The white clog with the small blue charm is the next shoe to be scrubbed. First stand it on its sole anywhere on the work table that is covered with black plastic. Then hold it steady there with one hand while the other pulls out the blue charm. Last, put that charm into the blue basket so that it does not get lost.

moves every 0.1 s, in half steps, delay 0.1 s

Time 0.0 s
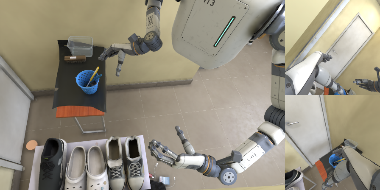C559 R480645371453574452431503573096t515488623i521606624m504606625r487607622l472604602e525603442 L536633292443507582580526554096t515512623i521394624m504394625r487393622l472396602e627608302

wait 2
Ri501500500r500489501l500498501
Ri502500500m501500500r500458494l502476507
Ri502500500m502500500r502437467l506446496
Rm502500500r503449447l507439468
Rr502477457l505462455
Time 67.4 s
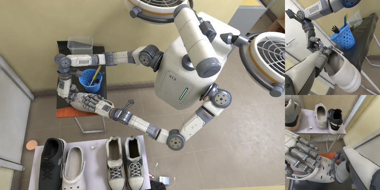C559 R433709364533594511458525413000t517539606i519553606m507545563r490543556l478542551e475684416 L465723355462591518577542453032t555396574i527356594m504342596r483355597l460376585e561688305

R500488510497498507500 Li500502504r500502503
R503472525494494516500t501505497i500496498 Li500501502r500502502
R511468546489490523500 Li500502503r500501501
R519468565487486526500e549514556
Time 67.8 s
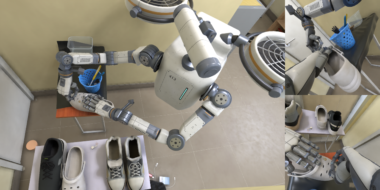C559 R433706367527596510458521412000t518539606i520554606m507545563r490543556l478542551e476684419 L465723355462591518577542453032t555396574i527356596m504342596r482355597l460376585e561688305

R524480576489486530500e563520554 Lr500502502
R527490586488486531500e576528549
R526502582486488529500e582526543 Li499502502
R523508574489488530500e580528529
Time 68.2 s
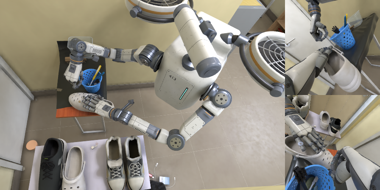C559 R437701382504600501465502406000t518540606i519554606m507545563r490543556l478542551e490689430 L465723355462591518577542453032t555396574i527356596m504342596r482355597l460376585e561688305

R518518556491488529500
R511526539491488526500 Li499503503
R506534523492490520500
R501538509495494511500 Lm502530526r501502502
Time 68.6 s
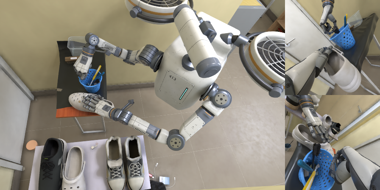C559 R441704395482598492474487404000t518540606i519554606m507545563r490543556l478542551e506696433 L465723355462591518577542453032t555396574i527356596m504342596r482355597l460376585e561688305

R500534503498498504500
R500528500
R499518498 Li499503504
Lr500502503
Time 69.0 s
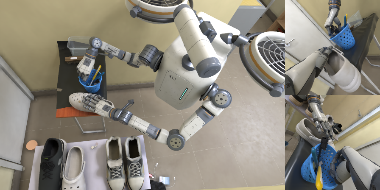C559 R441710396476597489478483404000t518540606i519554606m507545563r490543556l478542551e512699431 L465723355462591518577542453032t555396574i527356596m504342596r482355597l460376585e561688305

hold
hold
R500506500 Lr500502502
R498510501t501504498i501497499
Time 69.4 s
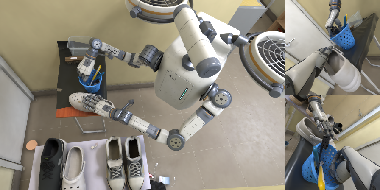C559 R441711396476597489478484404000t518540606i519554606m507545563r490543556l478542551e512699431 L465723355462591518577542453032t555396574i527356597m504342596r482355598l460376585e561688305

R497510500t500501500i500499500
Rt500499500i500501500 Lr501502502
Rt500497500i499503500
Rt500495500i499505499
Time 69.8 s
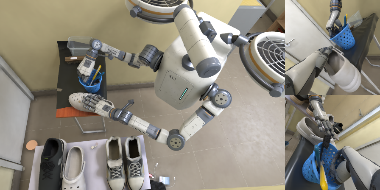C559 R441712396477597489478484404000t517539607i519554607m507545563r490543556l478542551e512699430 L465723355462591518577542453032t555396574i527356597m504342596r482355597l460376585e561688305

Rt500494500i499507501m500499505r500498503l501498502
Rm500499506r500497504l500499503
Rm500500506r500499505l501498506 Li499504504
Rm500500506r500499503 Lr500502502
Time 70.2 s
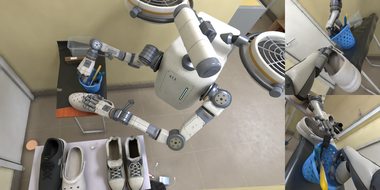C559 R441712396477597489478484404005t517533606i518561607m507544567r490541558l478540553e512699430 L465723355462591518577542453032t555396574i527356597m504342596r483355597l460376585e561688305

Rm499499505r500500502l500500502
R500498500r500500502l500500502 L509538491
R500480500m500500502r500500502 L509520491e490496507
R497460500r500500502l501499502 L509498491m502531526e491498509
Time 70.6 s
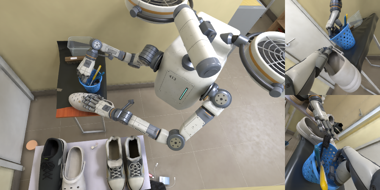C559 R441712396477597489478484404006t517532606i518562608m506543573r490541562l478540557e512699430 L465723355462591518578542453032t555396574i527357597m504342596r482355597l460376585e561688305

R497444500r500500502l501500501 L507478493m502531525r500500501e490496510
R498434501r500500502l501500501 L507464493i500499499m501529523r500499499e489496508
R497432502r500500502l500500501 L507458495i500497497m500526517e489496508
R493430505e463462524 L508452494i501497497m500520512r500499499e491498509
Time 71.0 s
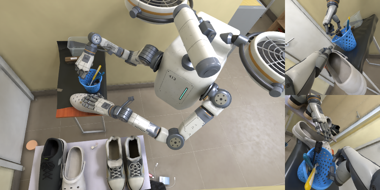C559 R441700396477597489478484404006t517532606i518562608m507544574r490540565l479539559e507696433 L466716354467593515580536452022t555396574i526360600m506359613r482356599l460376585e561688306

R489428505e464452533 L522446489m500508505r500499499e502504503
R487434506e464454525 L536442485m499488493e513510498
R489446508e469466515 L545442478m499476484e521514495
R492462506e482472513 L549448475m499477483e521514495
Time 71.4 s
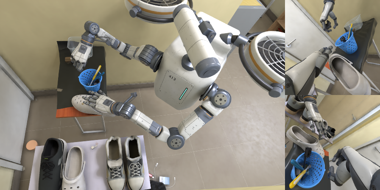C559 R439685397477597489478484404006t517532606i518562608m507544574r490540566l478539560e499687438 L471705351469594514581533452017t555396575i527357597m506372622r482355598l460376585e562690307

R497480502 L542458480m499486488e518510497
L531470485m499492492e510506497
L515486494e504504499
hold
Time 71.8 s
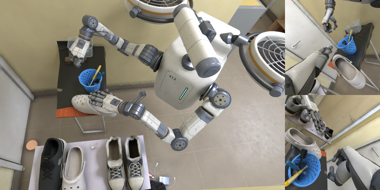C559 R438680398477597489477484404006t517532606i518562608m507544574r490540566l478539560e496683440 L480695347470594513581533452028t555396574i527357597m504349605r482355598l460376585e565692306

L500500500
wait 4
R501500502
hold
R500500500
hold
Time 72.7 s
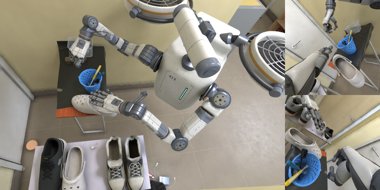C559 R438680398477597489478484404006t517532606i518562608m507544574r490540566l478539560e496683440 L480695347470594513581533452029t555396574i527357597m504347602r482355598l460376585e565692306

hold
R501510477500502497500t500505500i500495500
R502522452501504494500
R503532432500508490500i500495500
R504540416501512487500i500495500
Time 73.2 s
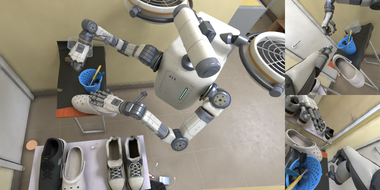C559 R439683391480597490475485404000t517536606i518558608m507544574r490540566l478539560e496683440 L480695347470594513581533452029t555396574i527357597m504347602r482355598l460376585e565692306

R505544411501512487500t500501500i500495500
R506546415502510489500t500496500i501495500
R505550428501508492500t500499499i500498499
R504554443498506494500t501503498i501497498m500500498r500500498l501501498
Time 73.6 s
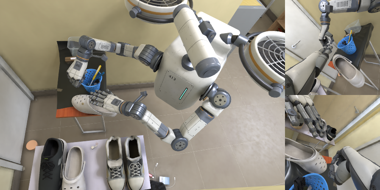C559 R440693373488599493466490407000t517535606i519553608m507544574r490540566l478539560e493683438 L480695347470594513581533452029t555396574i527357597m504347602r482355598l460376585e565692306

R502558462498504497500t500504500i500498500m499500500r500500501l501500500
R504560475t500504501m500500501r500500501
R503554483t500504501l500500501
R502546489t500504500m500500501
